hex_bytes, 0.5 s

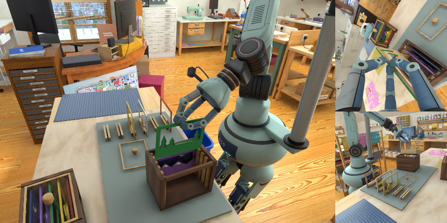R 47 318 471, -71 63 -31, 57 77 27, 7, tips 0 -21 147, 7 1 145, -7 1 145. Base. Camera 1501, 1 52 86, 100 -2 0

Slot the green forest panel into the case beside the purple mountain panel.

81786C84475E7D7831E0A800800800800800800800800800800800800
